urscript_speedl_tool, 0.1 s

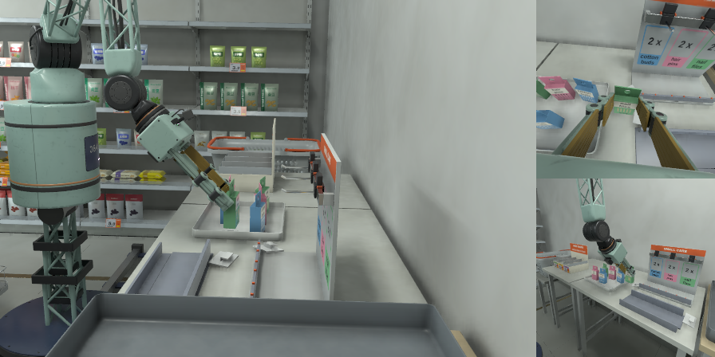R -99 320 1192, 70 71 -6, -10 1 -99, 53. Base. Camera 458, 0 22 97, 100 -2 0

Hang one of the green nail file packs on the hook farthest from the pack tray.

speedl(in_tool([0.101, 0.210, 0.023, 0.03, -0.01, -0.01]), a=5)
rq_move(180)
set_base([0.000, 0.000, 0.00])
